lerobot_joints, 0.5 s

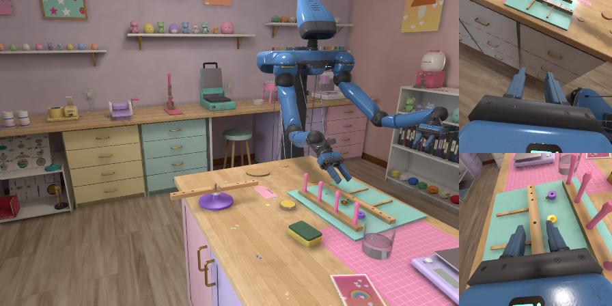R joints 17 40 68 21 -54 157, 819 -373 86, 84 4 -53, 5 -100 0, 44. L joints 13 48 63 55 -99 110, 724 179 130, 25 -77 -59, -95 -31 0, 40. Torso joints 511. Base. Camera 1713 -1215 594, -88 34 -33, 37 93 -1
{"right_j1.pos": 16.9, "right_j2.pos": 40.2, "right_j3.pos": 67.9, "right_j4.pos": 20.9, "right_j5.pos": -53.9, "right_j6.pos": 156.6, "right_grip.pos": 47, "left_j1.pos": 12.9, "left_j2.pos": 48.0, "left_j3.pos": 63.5, "left_j4.pos": 54.7, "left_j5.pos": -98.6, "left_j6.pos": 110.5, "left_grip.pos": 43, "t1.pos": 510.8, "forward.pos": 0.0, "left.pos": 0.0, "turn_left.pos": 0.0}

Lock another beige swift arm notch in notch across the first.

{"right_j1.pos": 16.4, "right_j2.pos": 39.0, "right_j3.pos": 66.4, "right_j4.pos": 21.0, "right_j5.pos": -50.9, "right_j6.pos": 156.1, "right_grip.pos": 47, "left_j1.pos": 12.9, "left_j2.pos": 47.9, "left_j3.pos": 63.6, "left_j4.pos": 54.6, "left_j5.pos": -98.5, "left_j6.pos": 110.4, "left_grip.pos": 43, "t1.pos": 510.8, "forward.pos": -0.1, "left.pos": 0.0, "turn_left.pos": 0.0}
